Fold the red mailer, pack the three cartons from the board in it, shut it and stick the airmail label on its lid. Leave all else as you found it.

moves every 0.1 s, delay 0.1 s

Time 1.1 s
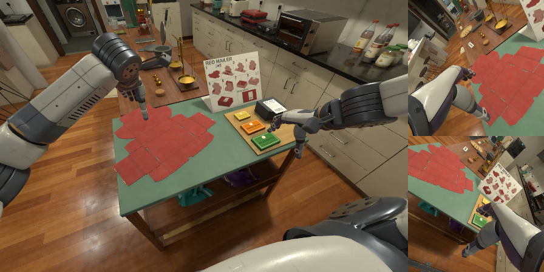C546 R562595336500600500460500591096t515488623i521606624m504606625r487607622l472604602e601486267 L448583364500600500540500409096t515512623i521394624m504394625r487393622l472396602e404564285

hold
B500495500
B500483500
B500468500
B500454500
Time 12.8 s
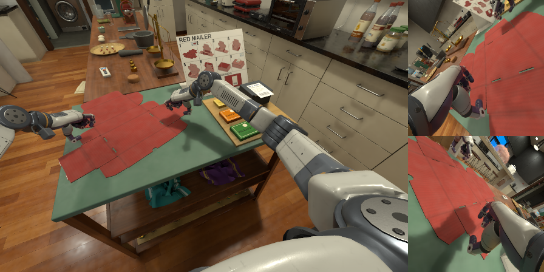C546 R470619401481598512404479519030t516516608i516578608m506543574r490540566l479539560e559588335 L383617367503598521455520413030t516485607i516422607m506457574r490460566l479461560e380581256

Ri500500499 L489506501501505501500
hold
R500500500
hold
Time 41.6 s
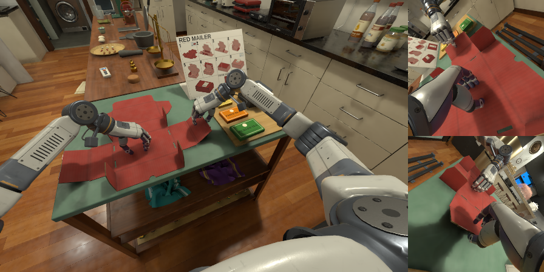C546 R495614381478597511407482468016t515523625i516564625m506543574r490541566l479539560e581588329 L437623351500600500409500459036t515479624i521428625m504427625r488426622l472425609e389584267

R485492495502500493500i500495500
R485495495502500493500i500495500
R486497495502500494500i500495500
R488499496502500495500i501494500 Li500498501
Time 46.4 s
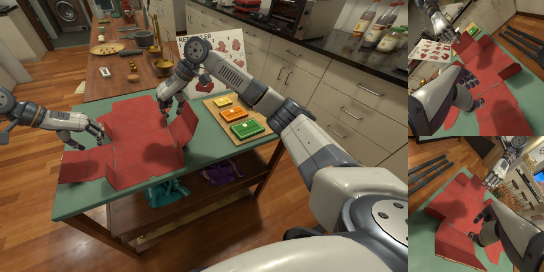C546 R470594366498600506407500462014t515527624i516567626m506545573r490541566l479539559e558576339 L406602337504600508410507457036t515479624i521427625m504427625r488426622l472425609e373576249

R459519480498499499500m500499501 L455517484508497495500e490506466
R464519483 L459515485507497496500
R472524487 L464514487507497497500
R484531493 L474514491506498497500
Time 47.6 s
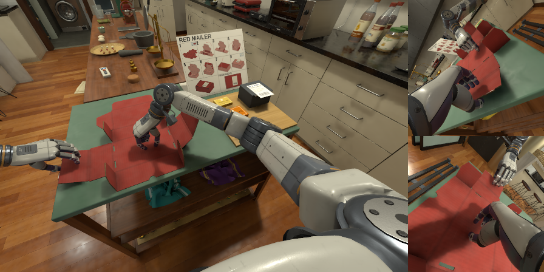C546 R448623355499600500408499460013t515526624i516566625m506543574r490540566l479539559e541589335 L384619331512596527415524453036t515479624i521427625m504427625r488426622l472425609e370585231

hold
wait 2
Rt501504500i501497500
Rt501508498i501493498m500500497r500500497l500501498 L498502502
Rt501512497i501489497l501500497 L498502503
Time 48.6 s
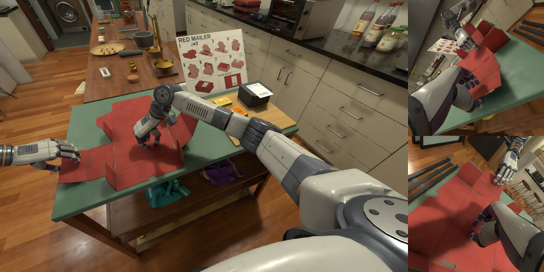C546 R448623356500600501408500460006t515529623i516558623m506543571r491540563l479539557e541589335 L384619332512596527415524453036t515479624i521427625m504427625r488426622l472425609e370586232

Ri499507502m500500501l500500501 L500499502t500495500i500504500m500505500r500506500l500505500
Ri499506501 L503495503499500501500t500495500i500504500r500506500l500505500
Ri499507501 L504492504498500503500t501500500i500504500m500505500r500506500l500505500
Ri499507501 L505491504498500504500t500502500i500504500m500505500r500506500l500505500
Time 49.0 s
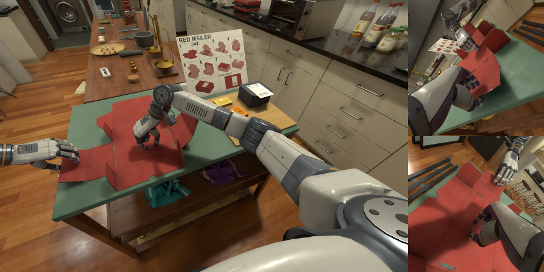C546 R448623355500600501408500460011t515527624i516563625m507543574r491540566l479539559e541588335 L385618332512596526415524453029t515475625i521431625m504432625r488432622l472429609e370585232

Ri499507501 L507490504498500505500i500504500m500505500r500506500l500505500
Rt500498501 L509490505497500506500i500504500m500505500r500506500l500505500
L511489507496500506500i500504500m500505500r500506500l500505500
Ri499506501 L514492508496500506500i500504500m500505500r500506500l500505500
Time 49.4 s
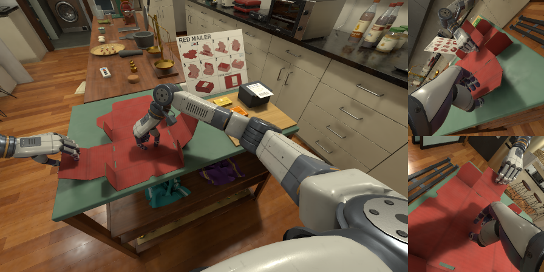C546 R448623355500600501408500460013t515527624i515566625m507543574r491540566l479539560e541588335 L387614333504597523414515452026t515478625i521436625m504438625r488439622l472436609e369582234

L514495508496500506500i500504500m500505500r500506499l501505500
Rt501498501i499505501 L513497508496500506500i500505500m500505500r500506499l501505500
L511499507497500505500i500505500m500505500l500505500
Ri499504501 L509501506498500504500i500505500m500505500r500502500l500505500
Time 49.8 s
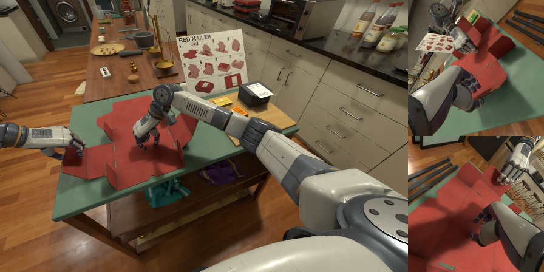C546 R448623355500600501408500460014t515527625i515568625m507543574r491540566l479539560e541588335 L393611335495598517413504452021t514479625i521441625m504444625r488447621l473442609e370580240

L507501505i500505500
L506498505i500505500
Rt501497500 L505494504t501490499i500502499m500501499r500503500l500503500
L503490503499500500500t502480496i500505497m501503498l500503500
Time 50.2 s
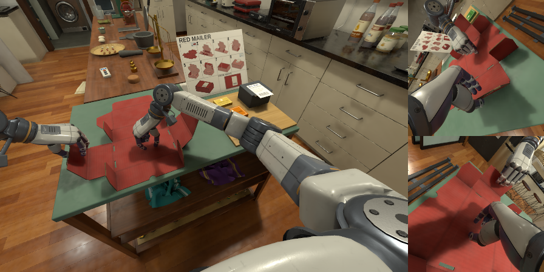C546 R448623355500600501409500460014t515527625i515568625m507543574r491540566l479539560e541588335 L396610337492598516413500451017t514480625i521447626m504449625r488449621l472447609e371579242

Ri500503501 L503486503t503471492i499509495m501505497
L505483504t503472490i499510495m501506497e499490506
Rt501499501 L509481506t503479492i499506497r501504498l501502499e500490507
Ri499504501 L512480508500500500500t503478492i499509497m500507498r501505497e502491510
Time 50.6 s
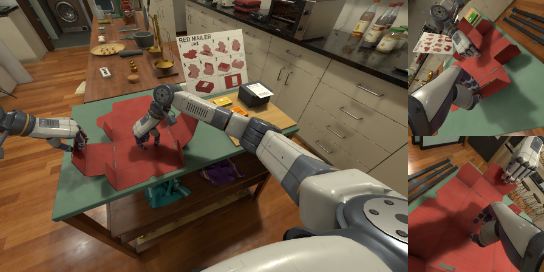C546 R447623355499600501409499460014t515526624i515567625m507543574r491540566l479539560e541589335 L398604338492598515412500452000t515466623i520453622m505452624r487450622l472449610e371576244

L518482510e504492514
L524483513t503476491i500509497m500508497r501504498
L529487515l500501500
Rt501499500 L533491517
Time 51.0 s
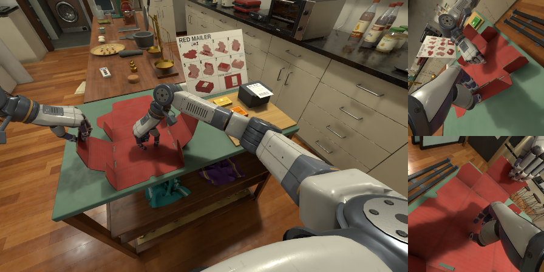C546 R447623355499600501409500460014t515526625i515567626m507543574r491540566l479539560e541589335 L405595341491598515412500452000t514467623i519455623m504453624r488451621l472450609e372572250

L532497517m501506497r500503499l501503499
L529503515
L523507513l501505498
L515508510m501506496r501504498
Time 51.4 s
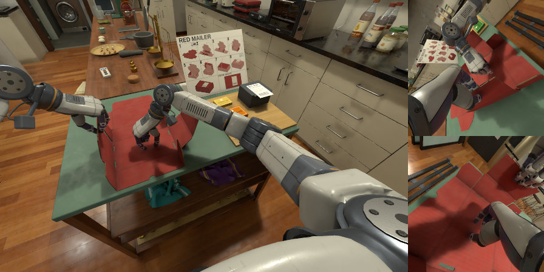C546 R447623355499600501409499460014t515526624i515567626m507543574r491540566l479539560e541589335 L419592347491598515412499452000t514467623i519455623m504453625r487450622l472447610e377571259

Ri500503500 L497507502t505475490
L476504492
L459506484m500507496
L450513481e482503468
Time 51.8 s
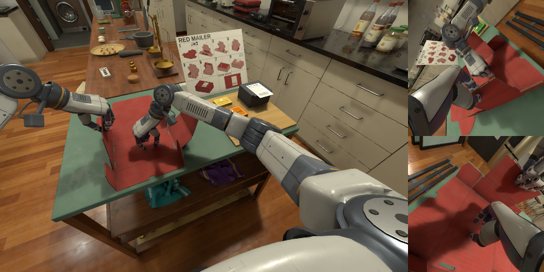C546 R447623355499600501409499460014t515527624i515568625m507543574r491540566l479539560e541589335 L419591347491598515412499453000t514467623i519455623m505453624r488451622l472449610e377572259

L452522481501499497500e483507465
Ri500502501 L458527484503499493500
L471522490503499494500
L486512496t504475490r500502499l500501500
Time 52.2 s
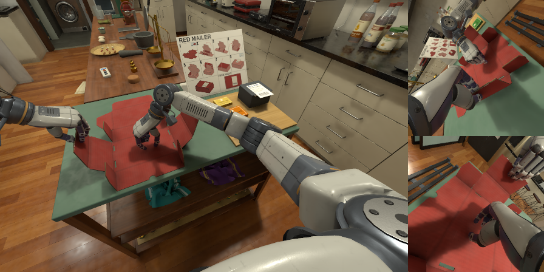C546 R447623355499600501408500460014t515526624i515568625m507543574r491540566l479539560e541589335 L401597339496598518412505452000t515467623i519455623m504453624r488452621l472451609e371574246

Rt501500500
hold
Ri499502500 Lt503478492l501500500
Lt501489497i500504498m500503498r500501500
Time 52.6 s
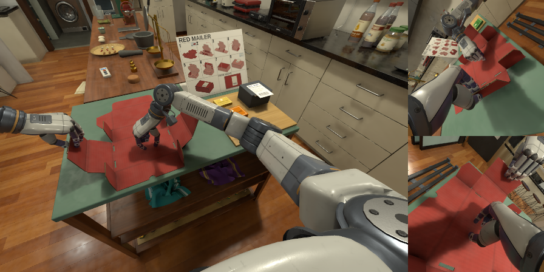C546 R447623355499600501408499460014t515526624i515567626m507543574r491540566l479539560e541589335 L398600338498598519413507452000t515467623i519455623m504453624r487452621l472452609e370576243

L499500502t500501500i500499500m500499500r500499500l500499500
Rt502501501 Lt500502500i500497500m500497500r500497500l499497500
L499499502t500504499i500495500m500495500r500495500l499495500
Ri500501501 L495491500499500501500t500510500i499479502m500484500r500484500l499482501
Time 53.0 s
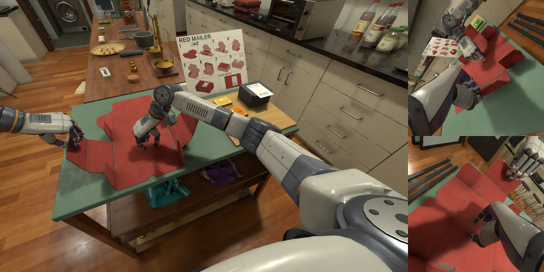C546 R447623355499600501409499460014t515526624i515567625m507543574r491540566l479539560e541589335 L398599338497598519413507452002t514469624i519453623m504452624r487451621l473451609e370576243

L489477497498500503500i501483502m500487500l499486501
L490471497497500504500t501504501i501488501m500488501r500489500l500489500
L496473498497500504500t501497501i502497500r500495500l501494499
L509482502t500495501
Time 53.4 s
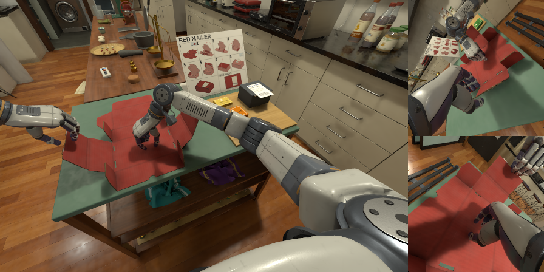C546 R447623355499600501409500460014t515527625i515567626m507543574r491540566l479539560e541588335 L395591336494598517413503452027t515478624i520435625m504437625r487435621l472435610e369571244

L522493507t500496500i501499500
Rt501500500 L531503507499500500500
L534509502498500499500
L533516492496500498500e501505500
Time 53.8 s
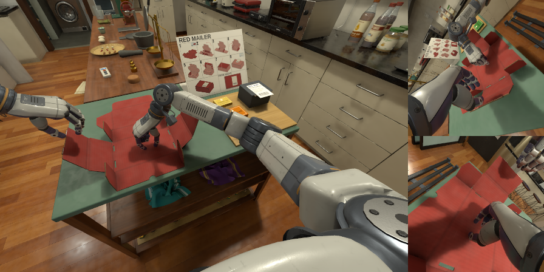C546 R447622355499600501409500460014t515527625i515567626m507543574r491540566l479539560e541588335 L403586337492598515413500452024t515473624i521434625m504434625r487433621l473431609e371569248

Ri499501500 L529521483493500496500
Rt501501500 L526524477492500495500
L525526475492500495500
L520529480493500496500
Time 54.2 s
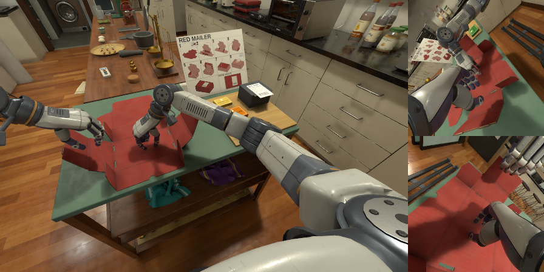C546 R447623355499600501409499460014t515527625i515567626m507543574r491540566l479539560e541589335 L416594330496600507412500452024t515473624i521433625m504434625r487433621l473430609e371573246

Ri500500499 L513532488
L506532494498500499500
L501528499
Rt501500500i500500501 L500518501
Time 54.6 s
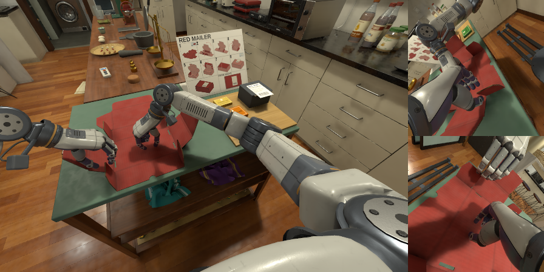C546 R448623355500600501409500460013t515527624i515567625m507543574r491540566l479539560e541588335 L423607323499600501413500451024t515473624i521433625m504434625r487433621l473430609e371579242

Ri500500501
hold
L499501501
Lt500498500i500501500m500502500r500502500l500502500
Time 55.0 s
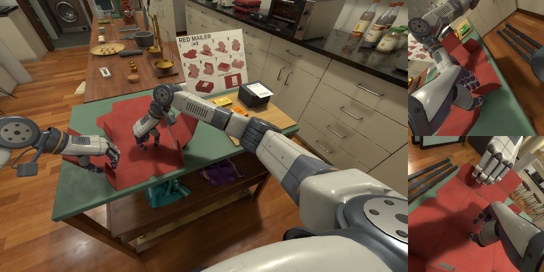C546 R447623355499600501408500460013t515527624i515566625m507543574r491540566l479539560e541588335 L423611323500600500413500452024t515473624i521433625m504434625r487433621l473430609e371581241

Lt500496500i500504500m500505500r500504500l500505500
Lt500496500r500504500
Ri500502501 Lt500496500i500504500m500505500r500504500l500505500
Lt500496500i500504500m500505500r500504500l500504500
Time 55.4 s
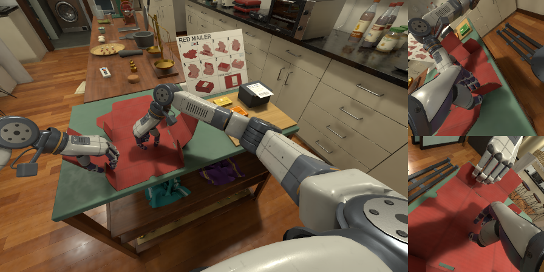C546 R447623355499600501408500460013t515527624i515566625m507543574r491540566l479539560e541589335 L423611323500600500413500452016t515469624i521437625m504438625r487437621l473435609e371581241

Lt500496500i500504500m500505500r500504500l500504500
Lt500496500i500504500m500505500r500504500l500504500
Rt501501500i500503500 Lt500496500i500504500m500505500r500505500l500504500
Lt500496500i500504500m500505500r500505500l500504500
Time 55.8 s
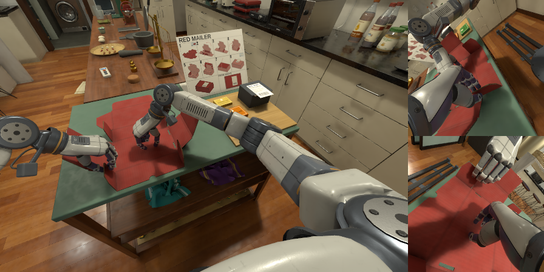C546 R447623355499600501408499460013t515526624i515566625m507543574r491540566l479539560e541589335 L423611323500600500413500452006t515464624i521442625m504445625r487442621l473440609e371581241

Lt500496500i500504500m500504500r500505500l500504500
Lt500501500i500504500m500500499r500505500l500504500
Li500505500l500503500
Ri500503501 Lt500491497i500502499m500504498r500505500l500505500
